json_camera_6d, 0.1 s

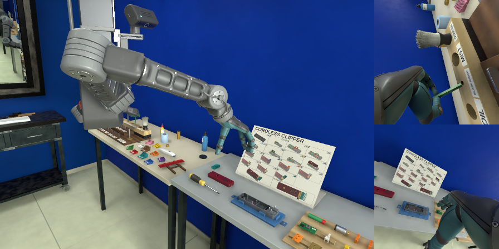R 159 88 803, -3 95 30, 92 -9 38, 96, tips 15 -12 123, 21 106 124, 4 106 125, -13 107 122. L -436 -69 1954, 8 31 95, -99 -7 10, 0, tips 17 -35 106, 19 -54 108, 6 -44 67, -10 -42 60. Base. Camera 1534, 3 -95 -30
{"right": {"position": [0.159, 0.088, 0.803], "rotation": [-0.386, -0.287, 0.877, 0.922, -0.086, 0.378], "gripper": 0.096, "thumb": [0.015, -0.012, 0.123], "index": [0.021, 0.106, 0.124], "middle": [0.004, 0.106, 0.125], "ring": [-0.013, 0.107, 0.122]}, "left": {"position": [-0.436, -0.069, 1.954], "rotation": [-0.098, 0.949, -0.298, -0.992, -0.070, 0.104], "gripper": 0.000, "thumb": [0.017, -0.035, 0.106], "index": [0.019, -0.054, 0.108], "middle": [0.006, -0.044, 0.067], "ring": [-0.010, -0.042, 0.060]}, "base": [0.000, 0.000, 0.000]}

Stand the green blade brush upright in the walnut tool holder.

{"right": {"position": [0.159, 0.088, 0.803], "rotation": [-0.386, -0.287, 0.876, 0.922, -0.086, 0.378], "gripper": 0.096, "thumb": [0.015, -0.012, 0.123], "index": [0.021, 0.106, 0.124], "middle": [0.004, 0.106, 0.125], "ring": [-0.013, 0.107, 0.122]}, "left": {"position": [-0.433, -0.064, 1.955], "rotation": [-0.105, 0.943, -0.315, -0.992, -0.079, 0.095], "gripper": 0.000, "thumb": [0.017, -0.038, 0.105], "index": [0.019, -0.051, 0.106], "middle": [0.006, -0.044, 0.067], "ring": [-0.010, -0.041, 0.059]}, "base": [0.000, 0.000, 0.000]}
